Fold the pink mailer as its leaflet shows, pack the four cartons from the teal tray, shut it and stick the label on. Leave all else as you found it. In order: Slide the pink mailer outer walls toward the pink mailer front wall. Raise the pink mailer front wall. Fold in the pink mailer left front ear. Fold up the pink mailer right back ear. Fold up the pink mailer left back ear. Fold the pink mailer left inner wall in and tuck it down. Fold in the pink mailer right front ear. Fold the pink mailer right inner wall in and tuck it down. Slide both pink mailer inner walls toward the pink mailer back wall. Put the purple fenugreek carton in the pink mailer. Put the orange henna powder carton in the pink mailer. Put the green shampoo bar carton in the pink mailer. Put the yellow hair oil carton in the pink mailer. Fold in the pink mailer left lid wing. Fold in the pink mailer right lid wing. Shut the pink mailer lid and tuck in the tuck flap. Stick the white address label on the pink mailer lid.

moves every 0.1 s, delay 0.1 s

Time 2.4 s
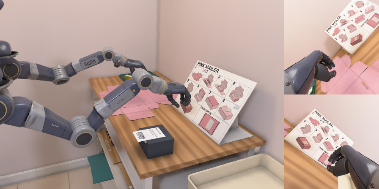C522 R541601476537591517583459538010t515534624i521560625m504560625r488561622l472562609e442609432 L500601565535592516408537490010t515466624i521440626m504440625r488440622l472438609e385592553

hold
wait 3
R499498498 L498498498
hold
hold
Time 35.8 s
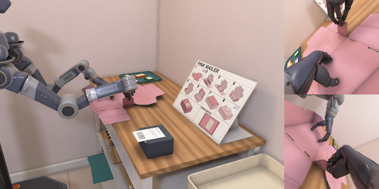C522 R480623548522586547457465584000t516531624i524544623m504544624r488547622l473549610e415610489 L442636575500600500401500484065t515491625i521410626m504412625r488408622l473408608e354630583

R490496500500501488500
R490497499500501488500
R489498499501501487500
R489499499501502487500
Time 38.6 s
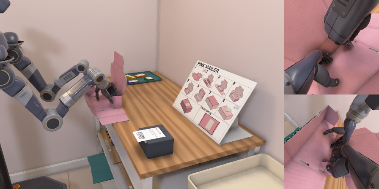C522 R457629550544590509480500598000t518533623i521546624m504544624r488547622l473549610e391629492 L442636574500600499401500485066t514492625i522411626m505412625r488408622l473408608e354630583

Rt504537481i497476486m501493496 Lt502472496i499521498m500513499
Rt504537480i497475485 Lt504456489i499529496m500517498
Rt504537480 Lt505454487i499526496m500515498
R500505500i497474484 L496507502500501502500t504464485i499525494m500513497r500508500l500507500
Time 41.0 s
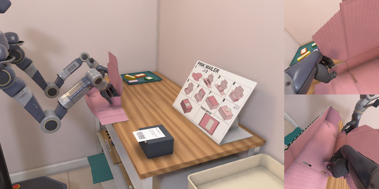C522 R456631550545589510480499598000t518535623i521547625m505544624r488547622l473549610e389630490 L443626613522594476408512462017t515469624i521438626m504437625r488437622l473435609e352629591

L479499483510501509500
L483499478512501511500
L488499471513502511500i500502499
L493498470512501508500
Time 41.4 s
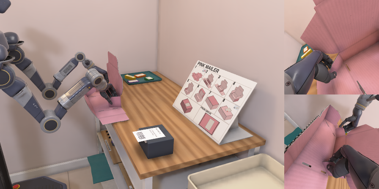C522 R455631550545589510480499598000t518535623i521547625m505544624r488547622l473549610e389630490 L434626606509599492407505464017t515469624i521436626m504437625r488437622l473435609e351630588

L498499469509501505500i500502499
L504499469505501503500i500503499
L510500469t494497499
L514502471502503498500t492496499i501505499
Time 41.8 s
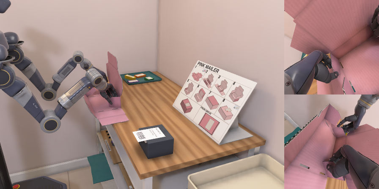C522 R456631549545589509480500598000t519534623i521547625m505542623r488547622l473549610e389630490 L434625596504600501408504462021t520472625i518434626m504437625r488437622l473435609e354630586

L516503471504504491500t492495499i502506499
L517504473505504486500t492495499i503506499
L519504475505505485500t493494499i505508499
L520503477505505486500t494493498i505509498
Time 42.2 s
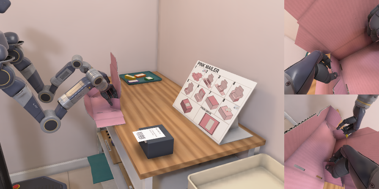C522 R457631548545589508482500598000t523531623i520544623m505536620r488547622l477547608e389630490 L441626592520597509410522462023t515473625i517433626m504437626r488437622l473435609e348633582

L520503479506506486500t495492498
Rt497541479 L516503480505506489500t496491498i505512498
L509502482502506494500t497491498i505514498
Lt497491498i505515497
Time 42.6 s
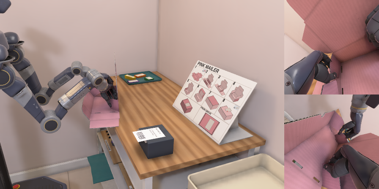C522 R457632547544589507482501598000t529531623i520539621m505535619r488547622l479546608e389630490 L447627591534593514415536463022t513471625i518431626m504437626r488437622l473435609e344635580

Lt498491498i504517497
L500501483501506501500i504518496
L495501484499506505500t498491497i503519495
L492500485498507509500t497491497i503521495
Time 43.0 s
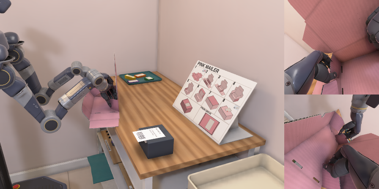C522 R457632547544590507481501598000t529531623i520539621m505535619r488547622l480546608e389630490 L446627591532594513414535462022t515471625i520431626m504437626r488437622l473435609e344635580

L491499487497507510500t496490497i503521494
R496506508 L489496489498506508500i502522494
R498500508 L486491493t492488496i501522493
R501496508 L484481498i500523493
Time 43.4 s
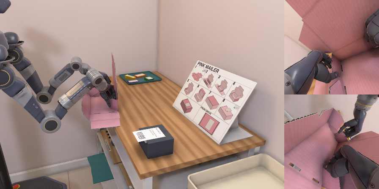C522 R455631548544590508479502598000t529530623i520538621m505535619r488548622l482546607e390630490 L440624591522597508411524462022t521472625i522433626m504437626r488437622l473435609e348634582

R502495507 L483470504t488486496
R502496505 L487471504t487486496i498523492
L494485500
L498497496t491485495i496522491
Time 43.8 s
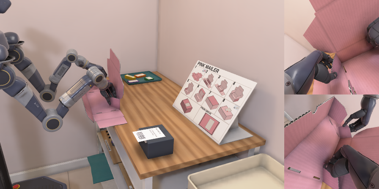C522 R456629549544589509478501597000t529532623i520539621m505535619r488548622l481547608e391629491 L435614594522597508410523464019t515471625i525436626m504437626r488437622l473435609e352631584

hold
hold
Lt494485495i496522491
hold
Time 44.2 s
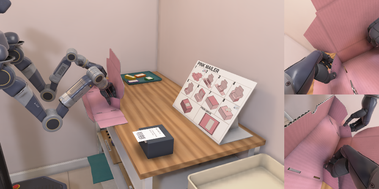C522 R456629549544589510477501597000t529532623i520539621m505535619r488548622l481547608e391629491 L435614594521597509410523464019t513470624i525437626m504437626r488437622l473435609e352631585

Lt495485495i495522490
L500505499498503499500
L501510504496503498500t496485495
Rt493538480i497482488l492501501 L501512508495502498500t498485496
L500511509495502498500t500486497
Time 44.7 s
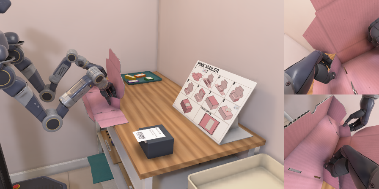C522 R456629549544590509478501598000t529534623i520541622m505535619r488548622l481547608e391629491 L435616596523597505410523464015t510468623i520440624m504437626r488437622l473435609e349633584

L500511509495502498500t501487497
Rt493536481i497480487l494501501 L501511509495501497500t502488497i500516493
L501512509495501497500t503490497i500514494
Ri497478486l496501501 L501512510495501498500t504491497i500512495
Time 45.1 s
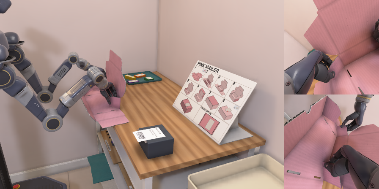C522 R456630550543590509479500598000t529534623i520542623m505536619r488547622l479547608e391629491 L436621600527596497410524462010t510465624i521444623m504437626r488437622l473435609e345634584

L501511510495500498500t504492498i500511496
L500509509496500497500t504493498i499508497
Rt492535482i497477485l499500500 L500506506t504494499i499506498
Rm500497498l501500500 L500503503499500499500t503495499i499504499
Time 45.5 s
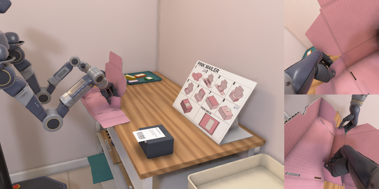C522 R456630550543590509479500598000t529534622i520543623m505537620r488547622l477548608e391629491 L436626604529595491411524461007t514464623i521446623m504437626r488437622l473435609e342636583

Lt502497499i500502500
Rl495501501 L499500500t501498499i500501500
Lt500500499i500499500
Lt499501500i500498500
